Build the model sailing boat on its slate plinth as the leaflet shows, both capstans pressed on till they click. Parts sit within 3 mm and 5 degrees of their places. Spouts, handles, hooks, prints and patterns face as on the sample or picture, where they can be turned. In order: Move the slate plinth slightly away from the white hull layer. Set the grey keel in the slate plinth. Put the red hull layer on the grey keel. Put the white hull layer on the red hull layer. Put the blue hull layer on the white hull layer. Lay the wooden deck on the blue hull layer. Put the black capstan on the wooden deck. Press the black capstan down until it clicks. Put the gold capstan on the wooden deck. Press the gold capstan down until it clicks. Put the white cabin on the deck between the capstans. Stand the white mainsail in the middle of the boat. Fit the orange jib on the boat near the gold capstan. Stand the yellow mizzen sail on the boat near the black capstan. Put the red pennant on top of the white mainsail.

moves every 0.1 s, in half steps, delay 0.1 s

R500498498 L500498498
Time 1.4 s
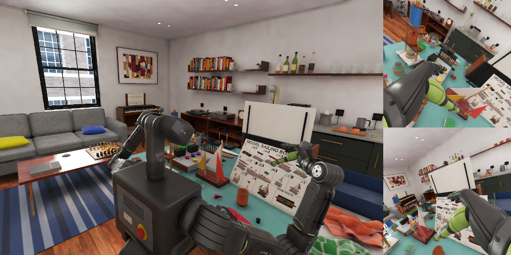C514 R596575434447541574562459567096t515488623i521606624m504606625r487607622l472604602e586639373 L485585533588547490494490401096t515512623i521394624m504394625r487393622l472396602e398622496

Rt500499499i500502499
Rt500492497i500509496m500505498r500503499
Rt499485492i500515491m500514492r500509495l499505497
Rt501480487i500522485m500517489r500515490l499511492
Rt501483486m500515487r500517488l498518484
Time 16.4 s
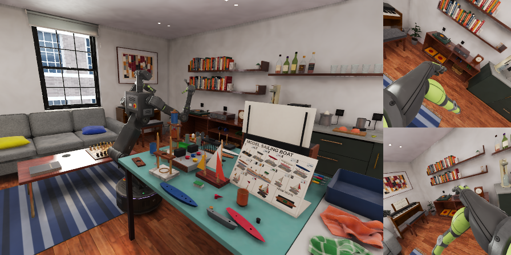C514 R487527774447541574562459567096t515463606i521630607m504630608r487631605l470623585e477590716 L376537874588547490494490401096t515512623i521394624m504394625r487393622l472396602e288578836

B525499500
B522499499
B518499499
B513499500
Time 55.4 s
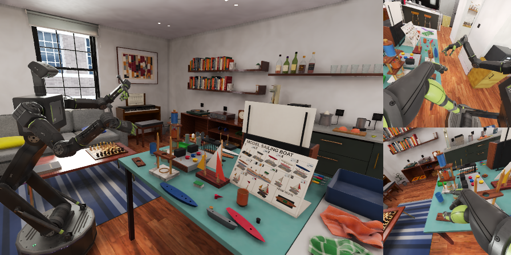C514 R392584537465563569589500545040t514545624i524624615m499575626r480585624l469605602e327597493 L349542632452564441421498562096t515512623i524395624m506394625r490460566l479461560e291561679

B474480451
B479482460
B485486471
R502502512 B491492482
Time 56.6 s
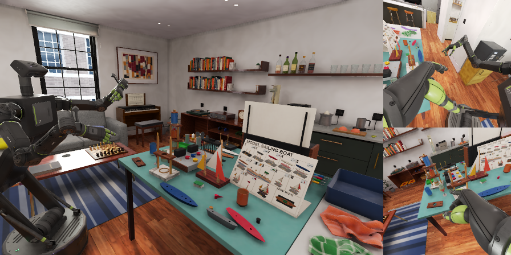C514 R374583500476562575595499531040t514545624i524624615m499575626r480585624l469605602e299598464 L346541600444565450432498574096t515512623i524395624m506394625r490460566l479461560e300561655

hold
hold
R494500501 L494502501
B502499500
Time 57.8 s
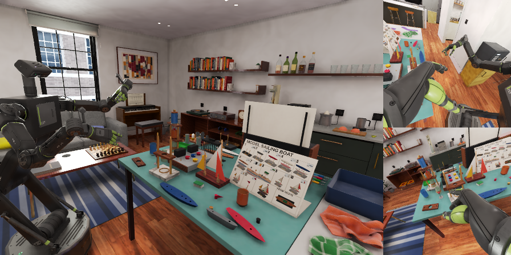C514 R387584494476562574595500531040t514545624i524624615m499575626r480585624l469605602e310598458 L359541594444565450432498573096t515512623i524395624m506394625r490460566l479461560e310561649

B532480500
B535479501
B539477501
B541475501
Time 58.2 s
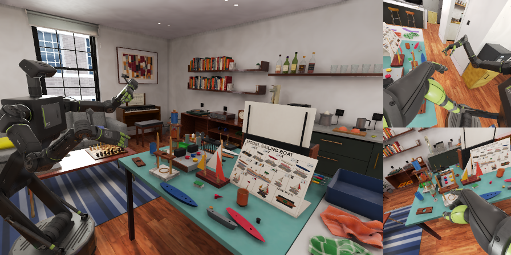C514 R401584486476562574595499531040t514545624i524624615m499575626r480585624l469605602e324598450 L373541586444565449432498573096t515512623i524395624m506394625r490460566l479461560e324561641

B542474501
B544473502
B548471501
B550469500
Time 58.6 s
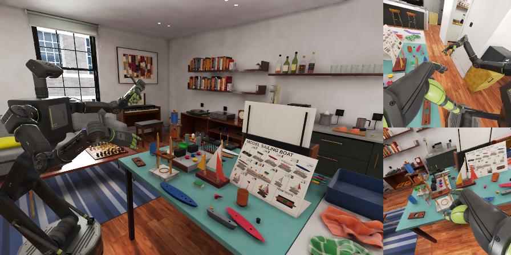C514 R420583477476563574595499532040t514545624i524624615m499575626r480585624l469605602e345597440 L391541577444565449432499573096t515512623i524395624m506394625r490460566l479461560e345560629

B552468501
B552468502
B554467502
B555466501
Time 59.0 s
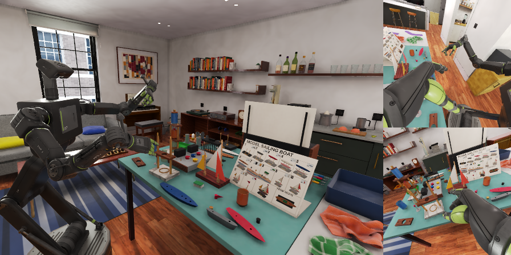C514 R445584464475562574595500532040t514545624i524624615m499575626r480585624l469605602e368596428 L416542564444565449431498573096t515512623i524395624m506394625r490460566l479461560e368560616

B555466501
B556465501
B557465501
B557466501
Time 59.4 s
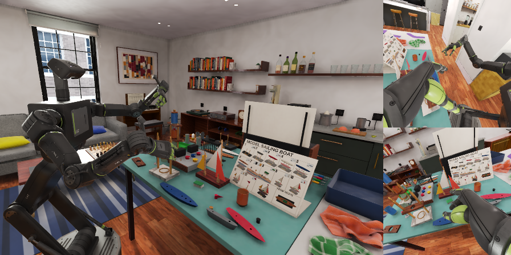C514 R470584451475562574595500532040t514545624i524624615m499575626r480585624l469605602e393596414 L441542551444565449431498572096t515512623i524395624m506394625r490460566l479461560e393560603

B557465502
B557465502
B556466501
B556466501
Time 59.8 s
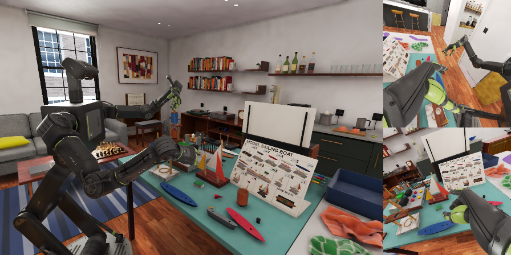C514 R496584438475563574594500533040t514545624i524624615m499575626r480585624l469605602e420596401 L466542538444565448431498572096t515512623i524395624m506394625r490460566l479461560e418560590

B553467501
B552467501
B552468501
B551469501
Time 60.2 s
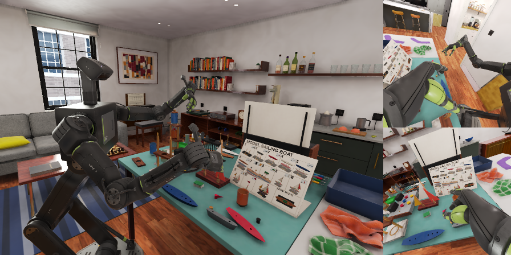C514 R521584426475563574594500533040t514545624i524624615m499575626r480585624l469605602e444597388 L490542525445565448431498572096t515512623i524395624m506394625r490460566l479461560e442560577

B549470501
B547471501
B544473502
B541475501
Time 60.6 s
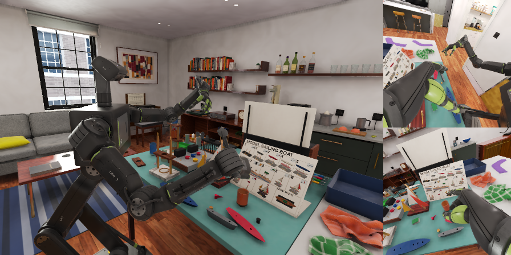C514 R543584414474562574594500533040t514545624i524624615m499575626r480585624l469605602e467596377 L513542514445565448430498572096t515512623i524395624m506394625r490460566l479461560e464560565

B539476501
B536478501
R498498500 B534479501
B532481500
